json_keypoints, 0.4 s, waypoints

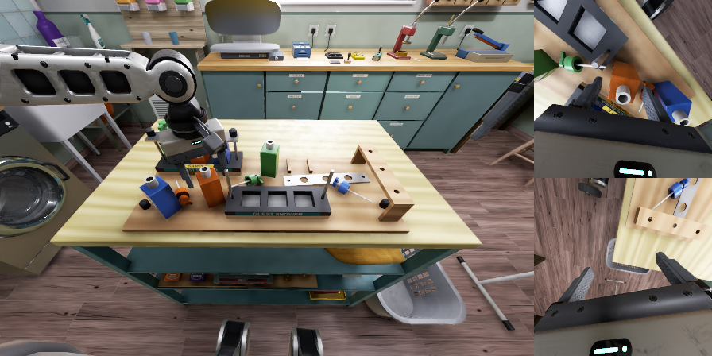R 350 -349 242, 0 0 -100, 87 50 0, 110. L 401 170 102, 0 0 -100, -55 83 0, 70. Base. Head 5 46. Camera 120 7 396, 69 6 -72, 8 -100 0
{"right": {"points": [349.6, -348.6, 362.4, 293.6, -381.3, 242.3, 406.2, -316.3, 242.5]}, "left": {"points": [401.1, 170.2, 222.2, 375.9, 207.6, 102.3, 425.5, 132.5, 102.2]}, "base": [0.0, 0.0, 0.000], "head": [0.082, 0.800]}

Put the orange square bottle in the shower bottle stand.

{"right": {"points": [349.8, -348.8, 362.1, 293.6, -381.4, 242.1, 406.2, -316.4, 242.1]}, "left": {"points": [400.6, 170.1, 210.2, 375.8, 207.7, 90.3, 425.2, 132.5, 90.2]}, "base": [-0.1, 0.0, 0.000]}
